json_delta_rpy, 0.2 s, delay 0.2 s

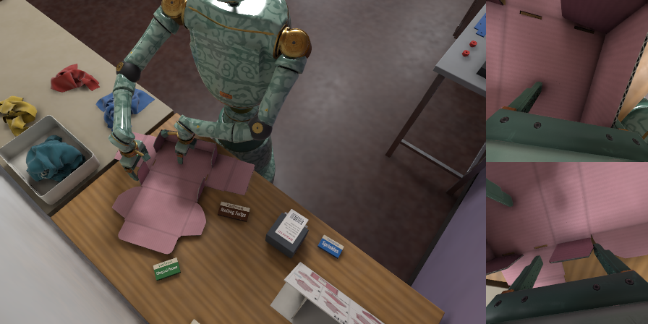R 554 -188 62, -1 10 -99, 99 15 1, 97. L 391 -84 16, 3 -17 -99, -99 -15 0, 92. Base. Camera 1014 504 1334, -45 -22 -86, -44 90 0

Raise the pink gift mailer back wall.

{"right": {"position": {"x": -17.8, "y": -2.2, "z": 14.7}, "rotation": {"roll": -0.3, "pitch": 1.2, "yaw": 0.2}, "grip": 0.79}, "left": {"position": {"x": -0.1, "y": 0.0, "z": -0.8}, "rotation": {"roll": 0.4, "pitch": 0.2, "yaw": -0.1}, "grip": 0.85}}
